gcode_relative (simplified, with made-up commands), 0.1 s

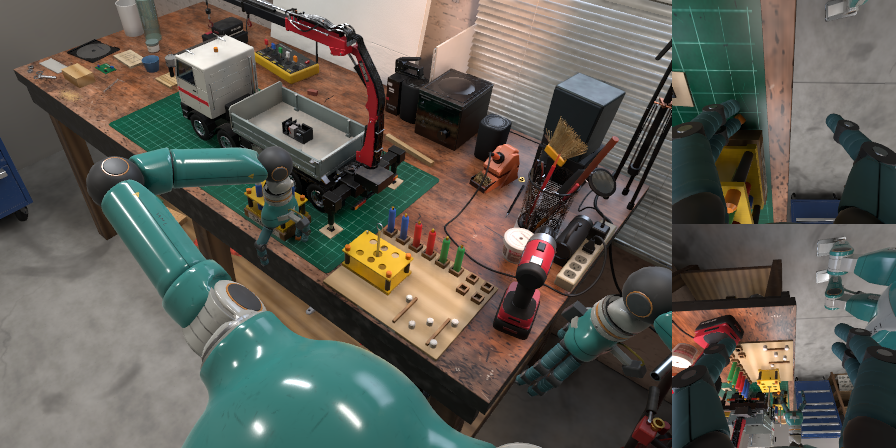R 360 -192 989, 4 33 -94, -99 12 0, 110, tips 0 -64 146, 12 63 147, -12 63 147. L 412 404 848, 0 -1 -100, -99 16 0, 96, tips 0 57 145, 12 -56 147, -12 -58 146. Base. Camera -227 -184 1735, 60 41 -69, 57 -82 0

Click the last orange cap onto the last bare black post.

T1 G91 G1 X0.0 Y0.0 Z0.0 A0.0 B0.0 C0.0 S109.9
T2 G91 G1 X-0.8 Y-0.7 Z-0.1 A0.0 B0.0 C0.0 S94.9
T2 M100 (middle) 0.0 1.0 -0.8
